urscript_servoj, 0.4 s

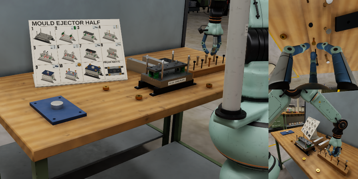R joints 38 33 91 3 53 -1, 430 -335 1013, -1 -1 -100, 78 -62 0, 24, tips 0 -20 147, 17 10 147, -17 10 146. Torso joints 318. Base. Camera -540 973 1380, 72 -60 -35, -63 -78 4
servoj([0.6590, 0.5811, 1.5832, 0.0473, 0.9203, -0.0141])
rq_move(212)
set_thumb([0.000, -0.020, 0.147])
set_index([0.017, 0.010, 0.147])
set_middle([-0.017, 0.010, 0.146])
set_torso([0.318])
set_base([0.000, 0.000, 0.0000])

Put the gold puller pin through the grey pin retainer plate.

servoj([0.6499, 0.6165, 1.5994, 0.0485, 0.8678, -0.0082])
set_middle([-0.017, 0.010, 0.147])
set_base([0.000, 0.000, 0.0001])
